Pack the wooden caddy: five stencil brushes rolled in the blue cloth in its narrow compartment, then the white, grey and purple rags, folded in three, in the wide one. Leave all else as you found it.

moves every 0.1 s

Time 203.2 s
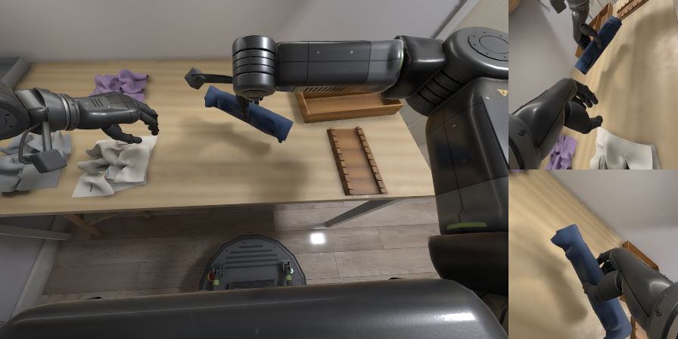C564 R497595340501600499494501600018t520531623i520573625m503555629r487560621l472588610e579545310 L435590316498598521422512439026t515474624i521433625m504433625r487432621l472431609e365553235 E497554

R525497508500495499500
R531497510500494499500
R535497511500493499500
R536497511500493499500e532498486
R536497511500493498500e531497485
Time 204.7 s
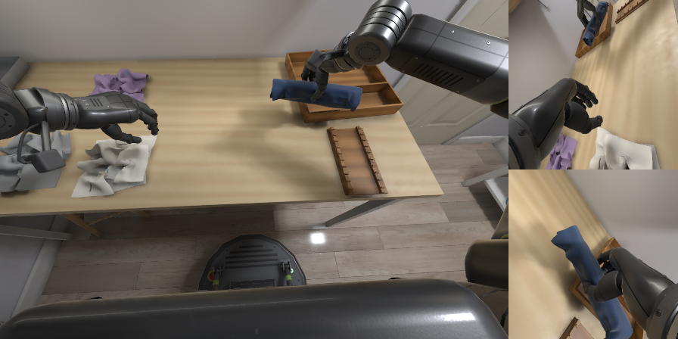C564 R546593357508600500461503592018t520531623i520573625m503555629r487560621l472588610e616545288 L435590316498598521422512439026t515474624i521433625m504433625r487432621l472431609e365553235 E497554

R535497512500493499500e513501486
R535499512500493499500e511501487
R535500511500493499500
R535500512500494499500
R535500512500494499500
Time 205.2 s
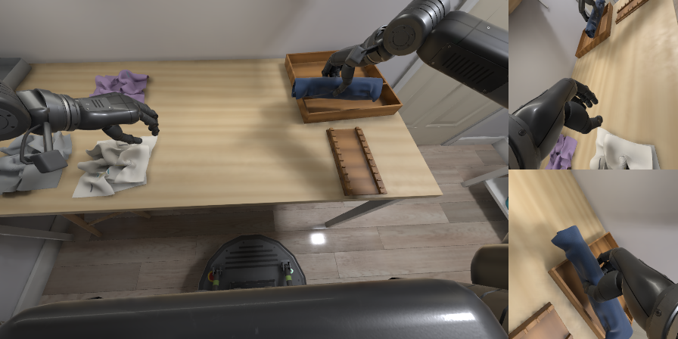C564 R563594364510599501451504587018t520531623i520573625m503555629r487560621l472588610e621547282 L435591316498598521422512439026t515474624i521433625m504433625r487432621l472431609e365553235 E497554

R535500513500493499500
R535500512500493499500
R533501511499494499500
R530502510499495499500
R521506507500496499500
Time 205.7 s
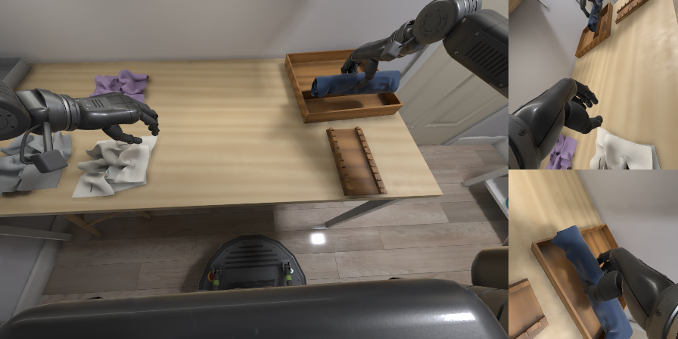C564 R579595370511599501442506581018t520531623i520573625m503555629r487560621l472588610e622549281 L435590316498598521422512439026t515474624i521433625m504433625r487432621l472431609e365553235 E497554

R512510504
R504511501
R501509500
R500505499
R500501499500499500500
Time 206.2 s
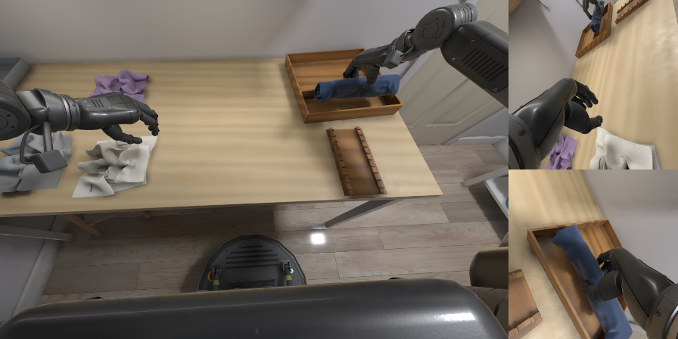C564 R582600371512599501441506580018t520531623i520573625m503555629r487560621l472588610e622551281 L435590316498598521422512439026t515474624i521433625m504433625r487432621l472431609e365553235 E497554

R500499499
hold
hold
hold
hold
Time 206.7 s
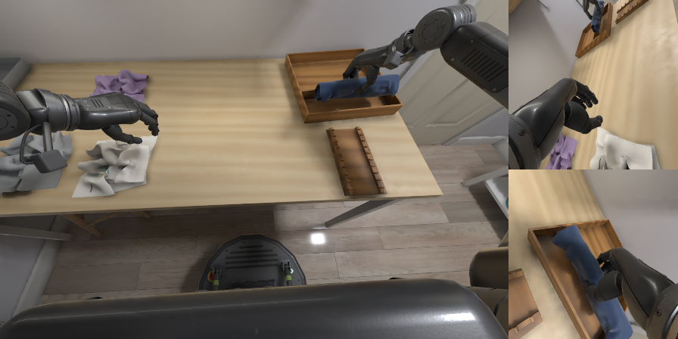C564 R582600371512599501440506580018t520531623i520573625m503555629r487560621l472588610e622551281 L435590316498598521422512439026t515474624i521433625m504433625r487432621l472431609e365553235 E497554

R499498499
hold
R499498499
hold
hold
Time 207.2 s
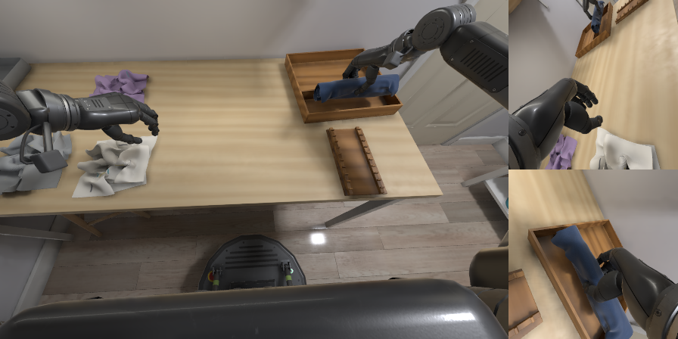C564 R582600371512599501440506580018t520531623i520573625m503555629r487560621l472588610e622551281 L435590316498598521422512439026t515474624i521433625m504433625r487432621l472431609e365553235 E497554

hold
hold
hold
hold
hold
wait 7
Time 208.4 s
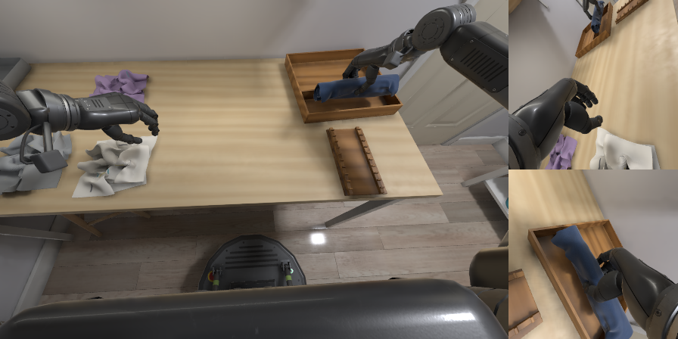C564 R582600371512599501440506580018t520531623i520573625m503555629r487560621l472588610e622551281 L435590316498598521422512439026t515474624i521433625m504433625r487432621l472431609e365553235 E497554

hold
hold
hold
hold
hold
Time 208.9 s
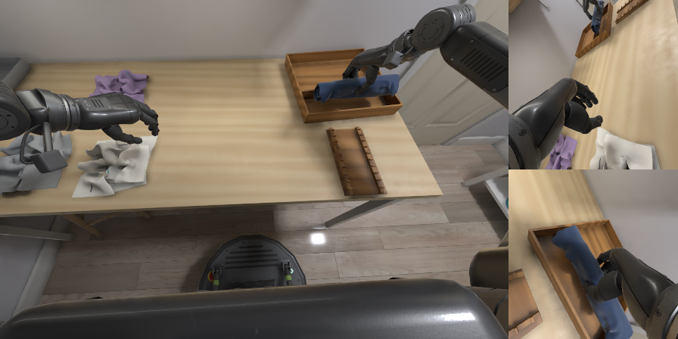C564 R582600371512599501440506580018t520531623i520573625m503555629r487560621l472588610e622551281 L435590316498598521422512439026t515474624i521433625m504433625r487432621l472431609e365553235 E497554

hold
hold
hold
hold
hold
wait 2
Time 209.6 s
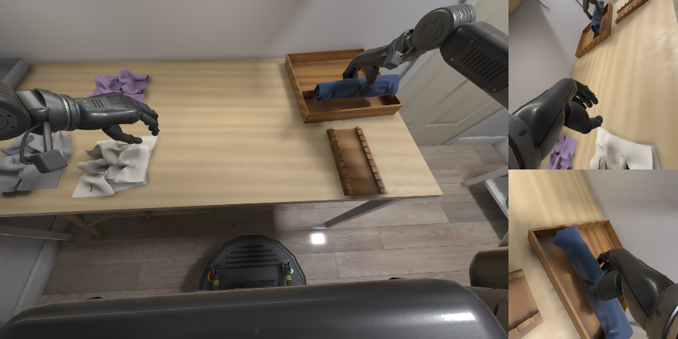C564 R582600371512599501440506580018t520531623i520573625m503555629r487560621l472588610e622551281 L435590316498598521422512439026t515474624i521433625m504433625r487432621l472431609e365553235 E497554

hold
hold
hold
hold
hold
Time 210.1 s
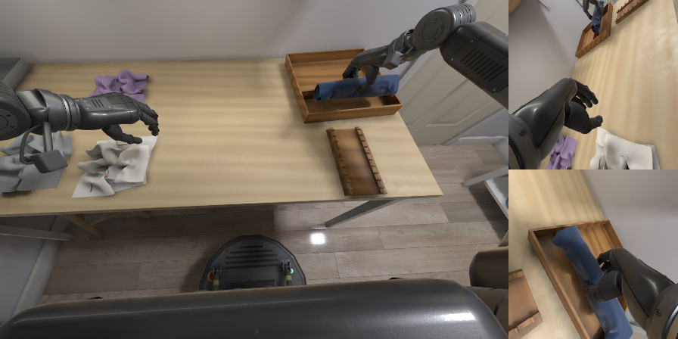C564 R582600371512599501440506580018t520531623i520573625m503555629r487560621l472588610e622551281 L435590316498598521422512439026t515474624i521433625m504433625r487432621l472431609e365553235 E497554

hold
hold
hold
hold
hold
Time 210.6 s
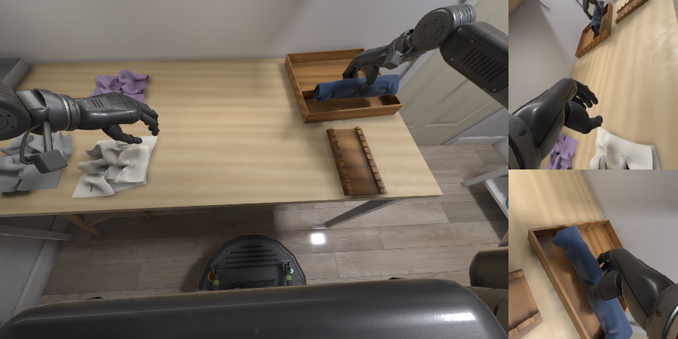C564 R582600371512599501440506580018t520531623i520573625m503555629r487560621l472588610e622551281 L435590316498598521422512439026t515474624i521433625m504433625r487432621l472431609e365553235 E497554

hold
hold
hold
hold
hold
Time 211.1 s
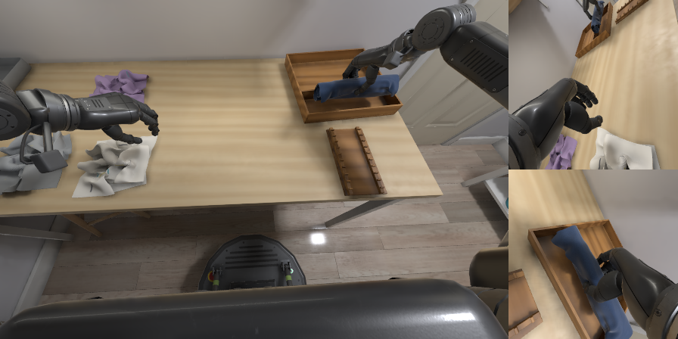C564 R582600371512599501440506580018t520531623i520573625m503555629r487560621l472588610e622551281 L435590316498598521422512439026t515474624i521433625m504433625r487432621l472431609e365553235 E497554

hold
hold
hold
hold
hold
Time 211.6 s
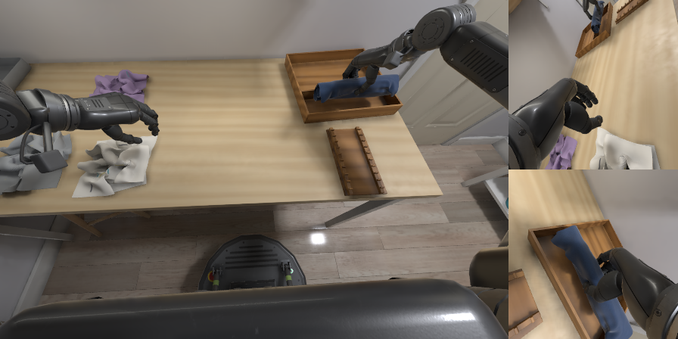C564 R582600371512599501440506580018t520531623i520573625m503555629r487560621l472588610e622551281 L435590316498598521422512439026t515474624i521433625m504433625r487432621l472431609e365553235 E497554

hold
hold
hold
hold
hold
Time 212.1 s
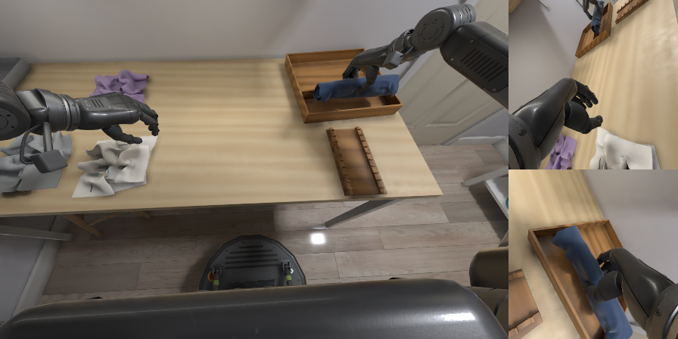C564 R582600371512599501440506580018t520531623i520573625m503555629r487560621l472588610e622551281 L435590316498598521422512439026t515474624i521433625m504433625r487432621l472431609e365553235 E497554

hold
hold
hold
hold
hold
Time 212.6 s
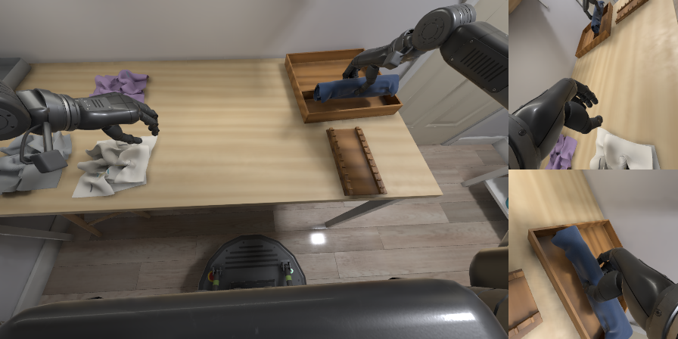C564 R582600371512599501440506580018t520531623i520573625m503555629r487560621l472588610e622551281 L435590316498598521422512439026t515474624i521433625m504433625r487432621l472431609e365553235 E497554

hold
hold
hold
hold
hold
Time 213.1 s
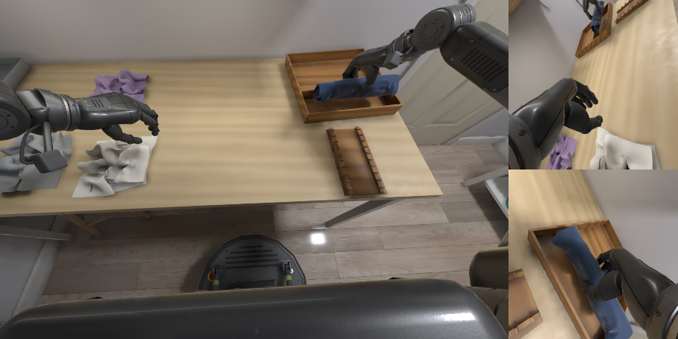C564 R582600371512599501440506580018t520531623i520573625m503555629r487560621l472588610e622551281 L435590316498598521422512439026t515474624i521433625m504433625r487432621l472431609e365553235 E497554

hold
hold
hold
hold
hold
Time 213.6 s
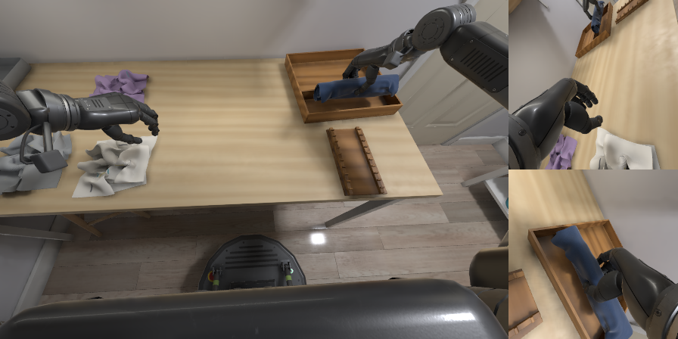C564 R582600371512599501440506580018t520531623i520573625m503555629r487560621l472588610e622551281 L435590316498598521422512439026t515474624i521433625m504433625r487432621l472431609e365553235 E497554

hold
hold
hold
hold
hold
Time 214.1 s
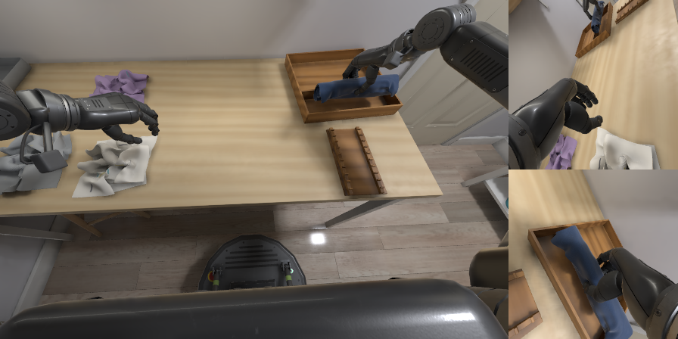C564 R582600371512599501440506580018t520531623i520573625m503555629r487560621l472588610e622551281 L435590316498598521422512439026t515474624i521433625m504433625r487432621l472431609e365553235 E497554

hold
hold
hold
hold
hold
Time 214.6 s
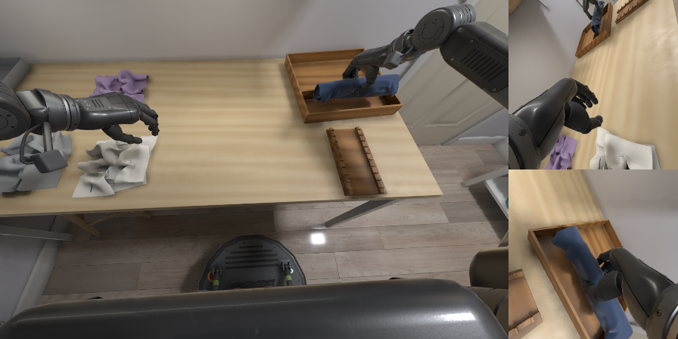C564 R582600371512599501440506580018t520531623i520573625m503555629r487560621l472588610e622551281 L435590316498598521422512439026t515474624i521433625m504433625r487432621l472431609e365553235 E497554

hold
hold
hold
hold
hold
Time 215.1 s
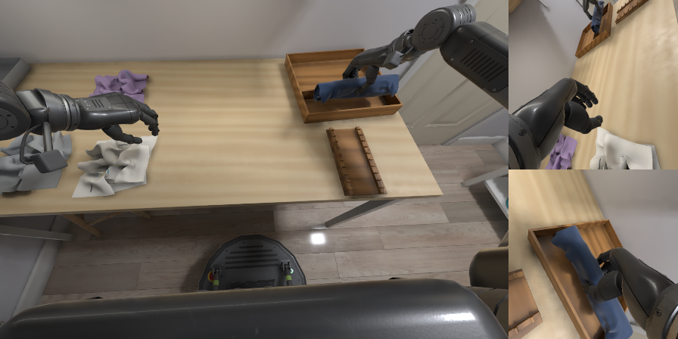C564 R582600371512599501440506580018t520531623i520573625m503555629r487560621l472588610e622551281 L435590316498598521422512439026t515474624i521433625m504433625r487432621l472431609e365553235 E497554

hold
hold
hold
hold
hold
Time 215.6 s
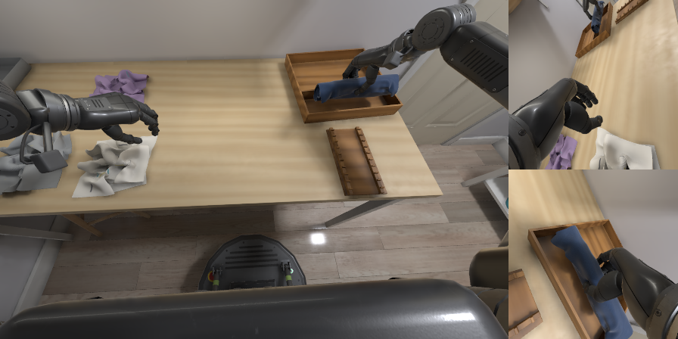C564 R582600371512599501440506580018t520531623i520573625m503555629r487560621l472588610e622551281 L435590316498598521422512439026t515474624i521433625m504433625r487432621l472431609e365553235 E497554

hold
hold
hold
hold
hold
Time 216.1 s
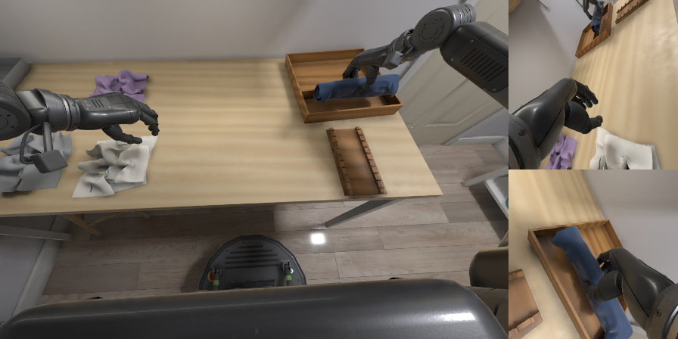C564 R582600371512599501440506580018t520531623i520573625m503555629r487560621l472588610e622551281 L435590316498598521422512439026t515474624i521433625m504433625r487432621l472431609e365553235 E497554

hold
hold
hold
R500504499
R500509498e501500499
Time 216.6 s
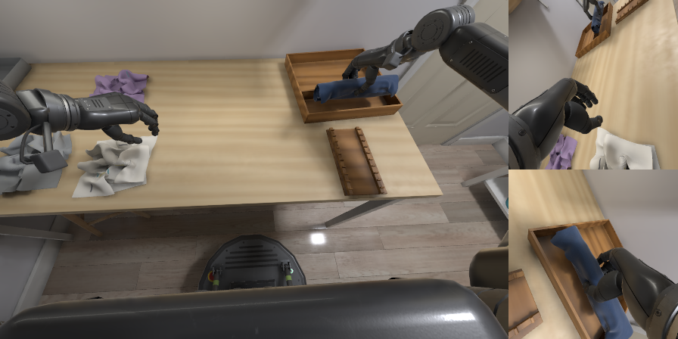C564 R582600371512599501440506580018t520531623i520573625m503555629r487560621l472588610e622551281 L435590316498598521422512439026t515474624i521433625m504433625r487432621l472431609e365553235 E497554

R500514498
R500513498500501500500
R500513498
R500512498
R500510498
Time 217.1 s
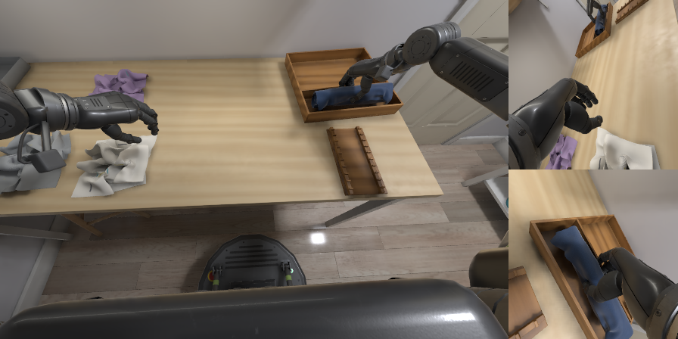C564 R582607370512599501441506580018t520531623i520573625m503555629r487560621l472588610e622552280 L435590316498598521422512439026t515474624i521433625m504433625r487432621l472431609e365553235 E497554

R500507499
R499504499
hold
hold
R500498499
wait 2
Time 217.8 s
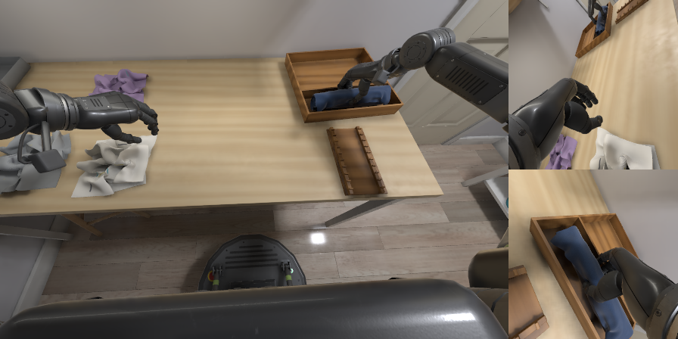C564 R582609370512599501441506580018t520531623i520573625m503555629r487560621l472588610e622553280 L435590316498598521422512439026t515474624i521433625m504433625r487432621l472431609e365553235 E497554

Rt496510497i500501500m501490494r500502501
Rt495498500i500504500m500506498r500511501l500498500
Rt495484501i500509500m501524499r500516501l500499500
Rt496479502i501509501m501527497r500520500
R500499499t498482501r500515500l501498500
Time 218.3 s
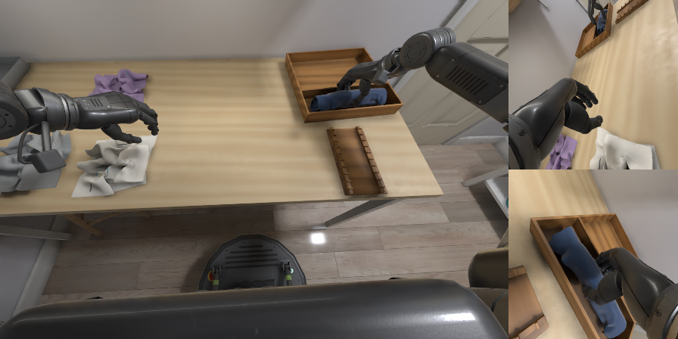C564 R582609370512599501441506580045t516518624i521581625m504575628r487575622l473583611e622553280 L435590316498598521422512439026t515474624i521433625m504433625r487432621l472431609e365553235 E497554

Rt499492500l499503499
Rl499504498
Rl499505498
Rl499504498
Rl499504498
hold
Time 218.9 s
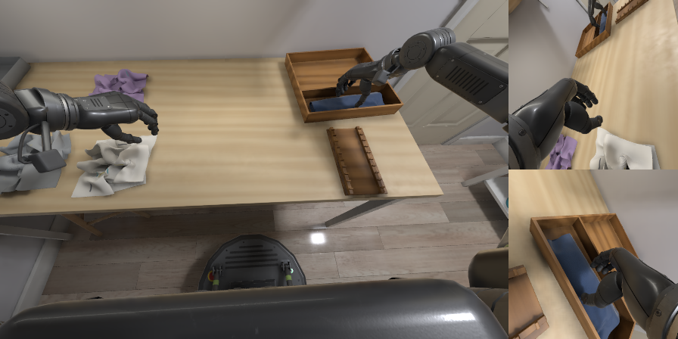C564 R582609370512599501441506580058t515510624i521583626m504584625r487584622l473582611e622553280 L435590316498598521422512439026t515474624i521433625m504433625r487432621l472431609e365553235 E497554

hold
hold
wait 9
R500492499
R500485499
R500476500500500499500
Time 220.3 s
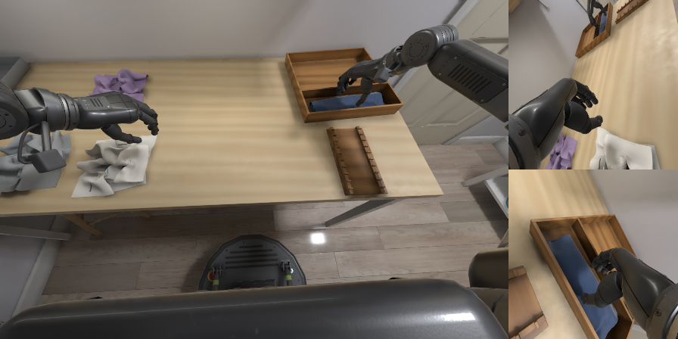C564 R582608370512599501441506580058t515510624i521583626m504584625r487584622l473583611e622553280 L435590316498598521422512439026t515474624i521433625m504433625r487432621l472431609e365553235 E497554

R499472499
R496469498499500501500
R492469496499501504500
R489471495500503506500e501490499
R488475494500503506500e502490497
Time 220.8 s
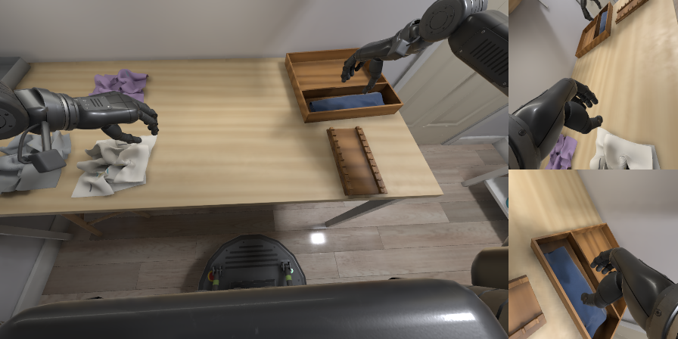C564 R579593369508600500442505581058t515510624i521583626m504584625r487584622l473583611e622548280 L435590316498598521422512439026t515474624i521433625m504433625r487432621l472431609e365553235 E497554

R490478495500503506500
R491482495500502505500
R493486496500502504500
R495490497
R498494498500501501500
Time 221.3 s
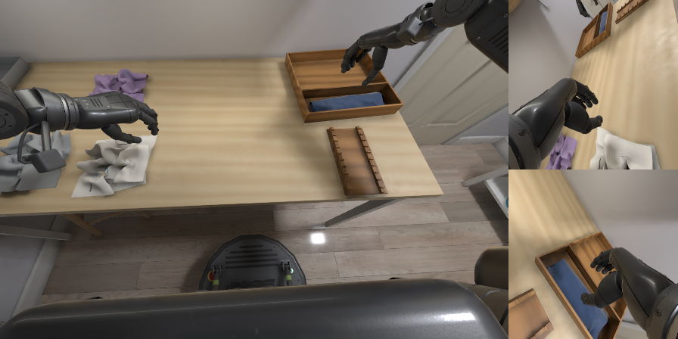C564 R575586368501600500445501583058t515510624i521583626m504584625r487584622l473583611e623546279 L435590316498598521422512439026t515474624i521433625m504433625r487432621l472431609e365553235 E497554

R499497499
hold
hold
E508498
E532493
E566485
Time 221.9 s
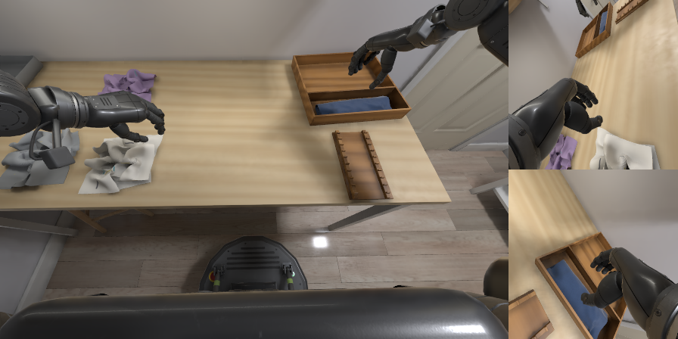C563 R583585363501600500450500587058t515510624i521583626m504584625r487584622l473583611e626546271 L440590320500598521418512444026t515474624i521433625m504433625r487432621l472431609e365554243 E500553

E598478
E617473
E616473
E595478
E559487
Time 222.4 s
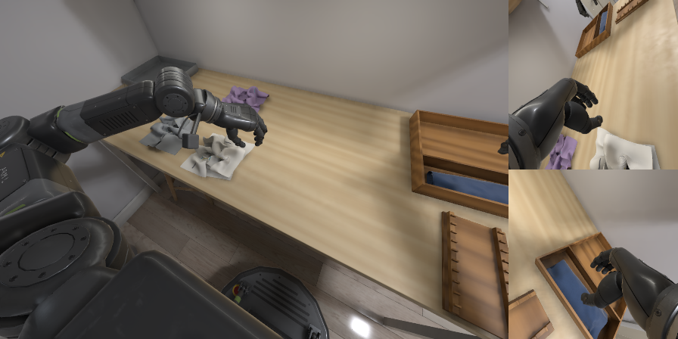C555 R636588306500600500497500600058t515510624i521583626m504584625r487584622l473583611e630549206 L490593336510598518401512489026t515474624i521433625m504433625r487432621l472431609e387556305 E529546

hold
hold
hold
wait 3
B500501500
B498506500
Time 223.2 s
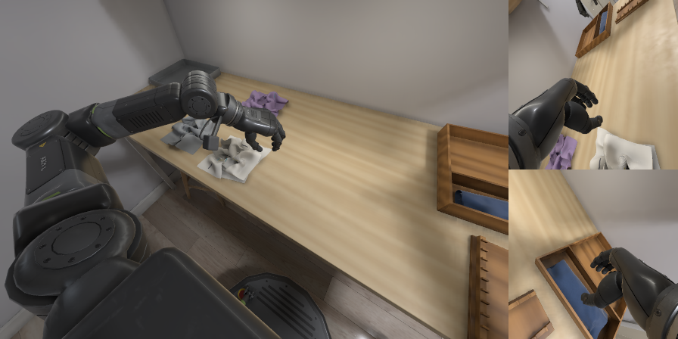C553 R642589292500600500507500600058t515510624i521583626m504584625r487584622l473583611e627549193 L501593337511598517401512499026t515474624i521433625m504433625r487432621l472431609e395557316 E535545

B496515500
B493526500
B491536500
B488545500
B486553500
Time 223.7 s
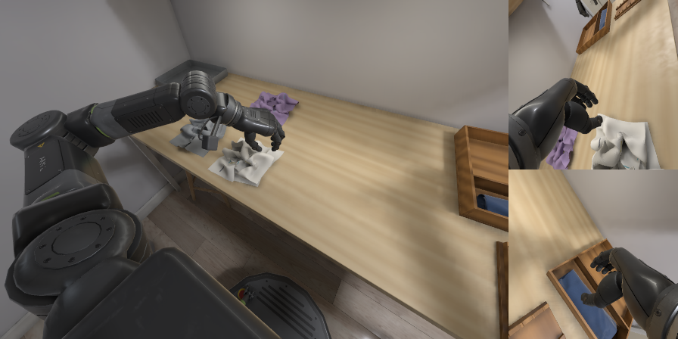C553 R642589292500600500507500600058t515510624i521583626m504584625r487584622l473583611e626549193 L500593337511598518401511499025t515473624i521433625m504433625r487432621l472431609e394556316 E535545

B484559500
B482564500
B482567500
B481570501
B481569501
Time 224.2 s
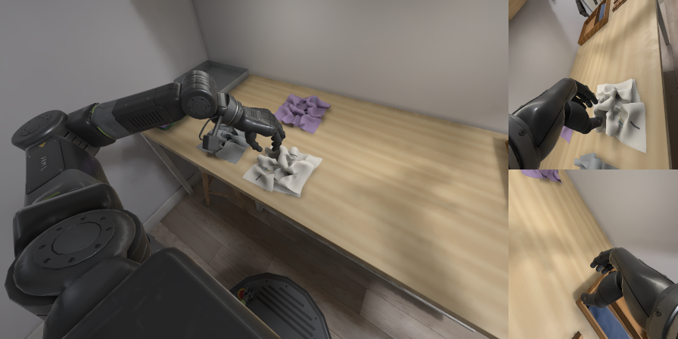C553 R642588292500600500507500600058t515510624i521583626m504584625r487584622l473583611e623549194 L500593337511598518401512499025t515473624i521433625m504433625r487432621l472431609e392557317 E535545

B482568500
B483564500
B485558500
B486551500
B488543500
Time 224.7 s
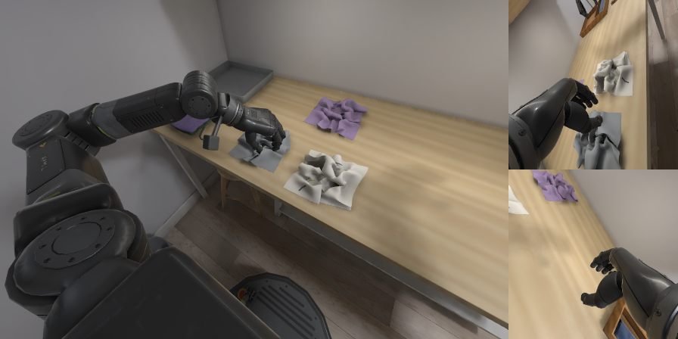C553 R643588292501600499507501600058t515510624i521583626m504584625r487584622l473583611e628549193 L501594337512598517401512499025t515474624i521433625m504433625r487432621l472431609e396557315 E535545

B491534500
B494524500
B496514500
hold
hold
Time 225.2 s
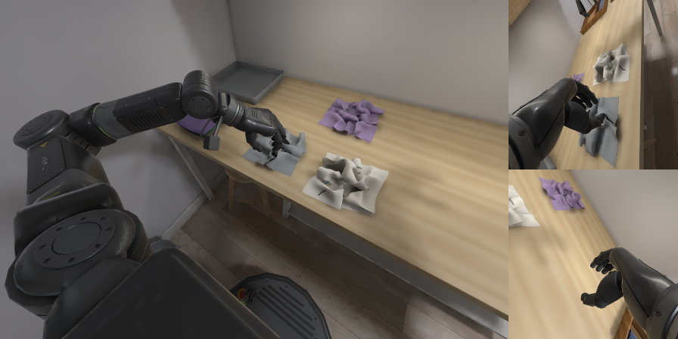C553 R643588292501600499507501600058t515510624i521583626m504584625r487584622l473583611e628549192 L501594337512598517401512499025t515474624i521433625m504433625r487432621l472431609e396557315 E535545

hold
hold
hold
hold
hold
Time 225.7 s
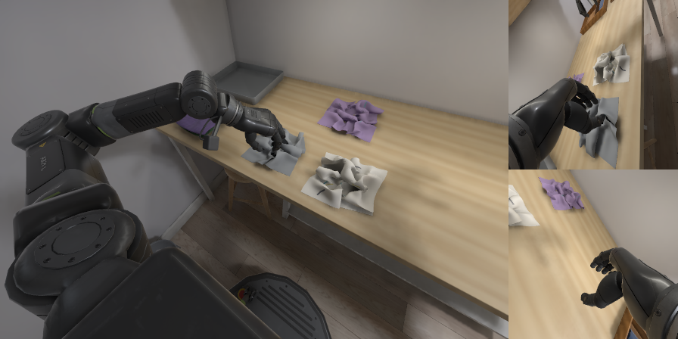C553 R642588292500600500507500600058t515510624i521583626m504584625r487584622l473583611e627549193 L501593337511598517401512499025t515474624i521433625m504433625r487432621l472431609e395557316 E535545

hold
E499500
E484504
E455512
E421522
E396530
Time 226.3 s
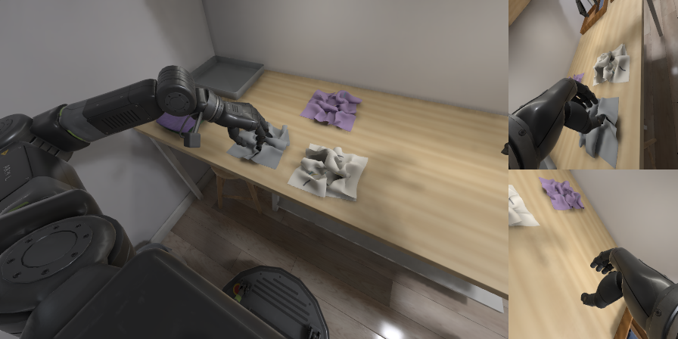C556 R633588312500600500494500600058t515510624i521583626m504584625r487584622l473583611e631548211 L486592336509598519402512486025t515474624i521433625m504433625r487432621l472431609e385556301 E527547

E389532
E401529
E432519
hold
hold
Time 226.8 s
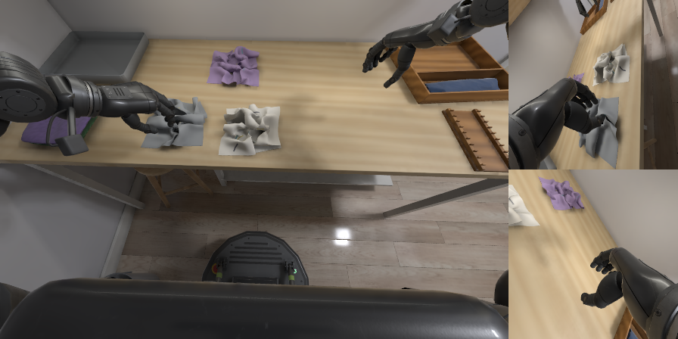C565 R584585362501600500451500587058t515510624i521583626m504584625r487584622l473583611e626546271 L441590321500598521418512444025t515473624i521433625m504433625r487432621l472431609e365553245 E501555

hold
hold
hold
hold
R493500499500498500500t500502500i500499500m500498500r500498500l499507498 L504500503500501500500t500502500i500498500m500499500r500498500l500498500
R485502498500496500500t500506500i500495500m500495500r500495500l499501498 L508501507499502500500t500507500i500493500m500493500r500493500l500492500
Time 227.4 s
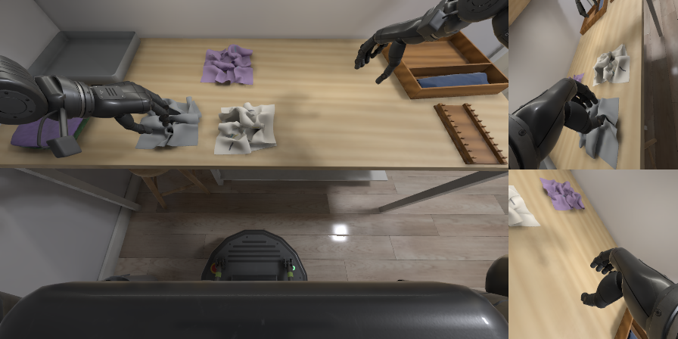C565 R581585364501600500448500586057t515511624i521583626m504583625r487583622l473585610e625546273 L441590321500598521418512444027t515474624i521432625m504432625r487431621l472430609e365553243 E500555

R475505498500494500500l499495498 L513503512498502500500i500493500
R470506499500493500500t500505500i500495500m500495500r500495500 L515504516497503500500
R464507498500491500500t500504500i500495500m500495500r500495500l500498499 L519505519497504501500
R461508498500490500500t500501500i500498500m500499500l500498500 L521505522497504501500
R459509497500489500500t500506499i500496499m500498499e487502516 L524505523497505501500
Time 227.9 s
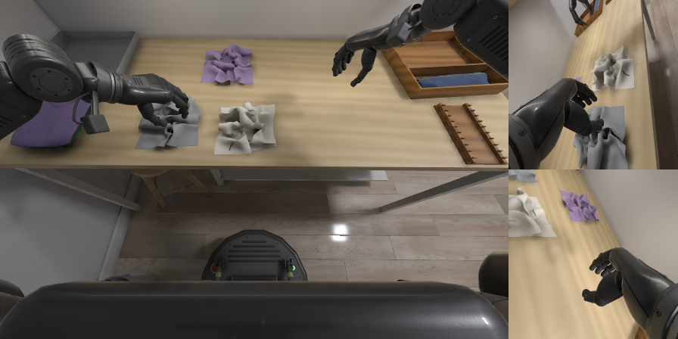C565 R564589363501600500437501578044t515518624i521576626m504576625r487575622l473578609e621547279 L449593330500599515415508448039t515480624i521426625m504426625r487425621l472423609e370559258 E500555

R459508498500490501500t500499500i500499500m500499500e485501518 L524505524497505500500
R459508497500490501500t500504500i500496500m500498500e485502517 L524506523497505500500
R459508497500490500500t500499500i499500500e483504518 L524506523497504500500
R459509497501489500500e482505518 L524506524497504501500
R459509498501489500500t500499500i500501500e480505519 L524505524497505500500
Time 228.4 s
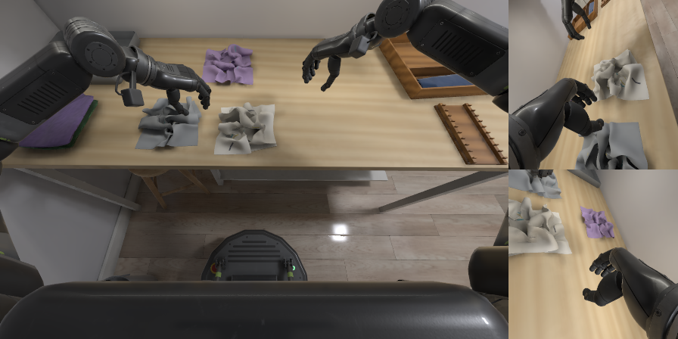C565 R544594362501600500424500565040t515519624i521574625m504574625r487575622l472577609e614548287 L461596341500600509411504455039t515480624i521426625m504426625r487425621l472423609e381563275 E500555

R459509498500490501500e479505518 L524506523496505500500
R459508498500490501500 L523505523497505500500
R460507497500490500500 L522505522497504501500
R461508497500490500500 L520505519498504501500
R465507498500491500500 L518504517498503500500
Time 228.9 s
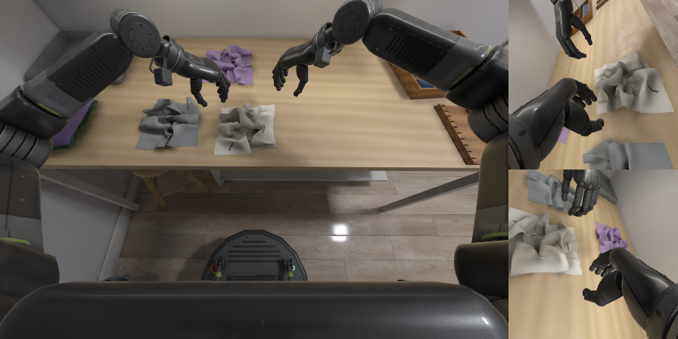C565 R525598361500600500414500551040t515519624i521574625m504574625r487575622l472577609e603551295 L472599352500600503408501462039t515480624i521426625m504426625r487425621l472423609e394565288 E500555

R469506498500492501500 L516503515498503500500
R475505498501494500500 L513502512498502500500
R479503498501495500500 L511502510499502500500
R484502498501496500500 L508501507500502500500
R488501498500497500500e491500505 L506500505
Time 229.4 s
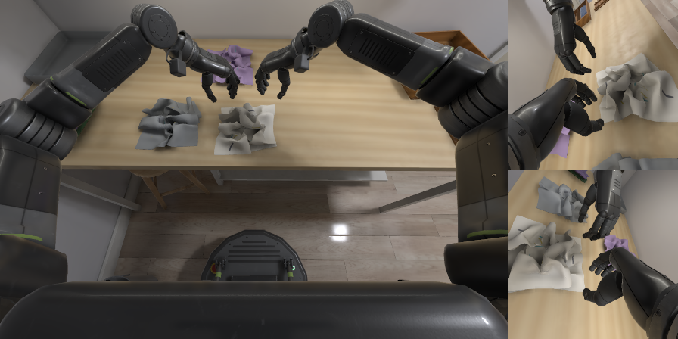C565 R514601361500600500410500543040t515519624i521574625m504574625r487575622l472577609e594554300 L477601358500600500406500465039t515480624i521426625m504426625r487425621l472423609e403566294 E500555

R494501499e494499503 L503499503
Re497499502 L502499501500500500500
hold
hold
hold
hold
